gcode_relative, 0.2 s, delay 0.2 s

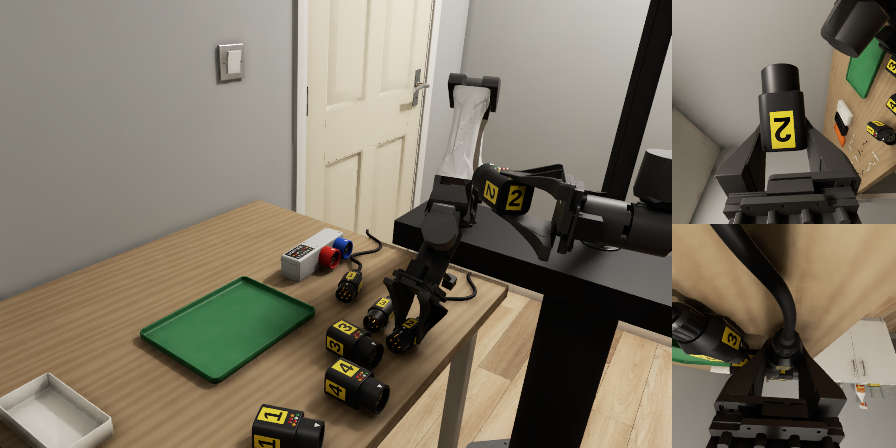R 502 -196 820, 64 -5 -77, 7 100 0, 40. L 540 -62 1135, 28 -96 4, 7 -3 -100, 49. Camera 1228 149 1385, -74 -53 -41, -59 80 4

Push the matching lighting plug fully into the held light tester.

T1 G91 G1 X-3.1 Y-24.5 Z34.7 A0.0 B0.0 C6.7 S30.3
T2 G91 G1 X-3.5 Y-2.3 Z-1.6 A0.3 B-0.7 C0.6 S39.4
